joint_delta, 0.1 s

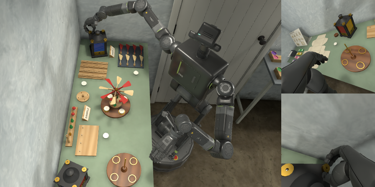R joints 53 108 -90 62 114 -28 9, 167 -856 178, 1 0 -100, 53 -85 0, 23, tips 13 29 124, 24 68 125, 6 66 124, -10 40 62, -21 40 55. L joints 55 39 -37 116 43 -103 45, 484 203 286, 0 0 -100, -100 0 0, 96, tips 15 12 123, 21 -106 124, 4 -106 125, -13 -107 122, -28 -104 102. Torso joints 362. Base. Camera 995 431 1521, -45 -37 -81, -74 67 10

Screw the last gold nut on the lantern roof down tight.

R686483403413651413146496t502503500i500497500m501498501r500500505l500499504 B500500500
